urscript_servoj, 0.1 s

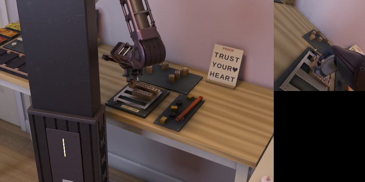R joints -43 30 -29 121 -38 -54 74, 178 -164 900, 0 0 -100, 97 -26 0, 10, tips 13 23 104, 13 53 105, 6 38 53, -8 34 48, -18 35 43. Torso joints 898. Base. Camera -1359 -616 1858, 81 23 -53, 27 -96 -1
servoj([-0.7449, 0.5237, -0.5002, 2.1140, -0.6640, -0.9454, 1.2900])
rq_move(222)
set_thumb([0.013, 0.023, 0.104])
set_index([0.013, 0.053, 0.105])
set_middle([0.006, 0.038, 0.053])
set_ring([-0.008, 0.034, 0.048])
set_little([-0.018, 0.035, 0.043])
set_torso([0.898])
set_base([0.000, 0.000, 0.0000])

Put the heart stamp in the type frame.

servoj([-0.7316, 0.4851, -0.5124, 2.0484, -0.6995, -0.9084, 1.3087])
rq_move(255)
set_thumb([0.014, 0.039, 0.099])
set_index([0.015, 0.038, 0.100])
set_middle([0.006, 0.038, 0.052])
set_base([0.000, 0.000, 0.0001])
